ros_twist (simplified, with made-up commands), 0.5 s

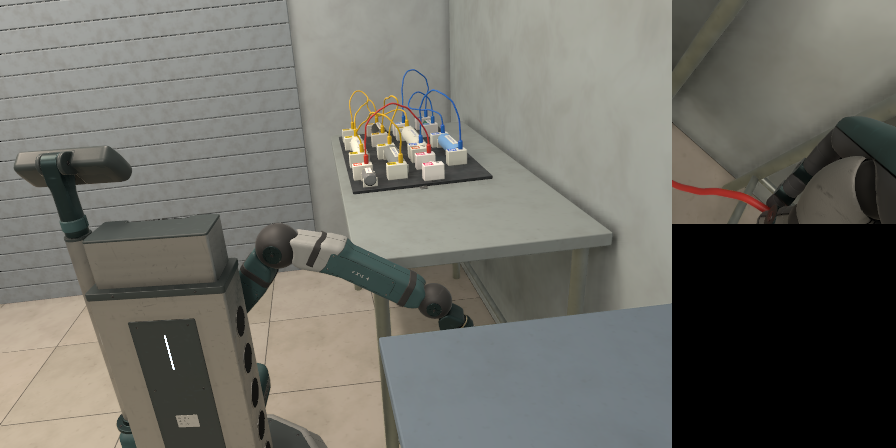R -7 -642 552, -11 0 -99, 3 -100 -1, 0, tips 15 39 125, 16 55 127, 6 45 63. Base. Camera -983 -433 1371, 92 9 -39, 5 -99 -10

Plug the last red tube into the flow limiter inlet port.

twist: {linear: {x: 0.000, y: -0.001, z: 0.202}, angular: {x: 0.00, y: 0.00, z: 0.00}}
gripper: {position: 0.000}
thumb: {thumb_x: 0.000, thumb_y: 0.000, thumb_z: 0.000}
index: {index_x: 0.000, index_y: 0.000, index_z: 0.000}
middle: {middle_x: 0.000, middle_y: 0.000, middle_z: 0.000}
cmd_vel: {linear: {x: 0.000, y: 0.000}, angular: {z: 0.000}}
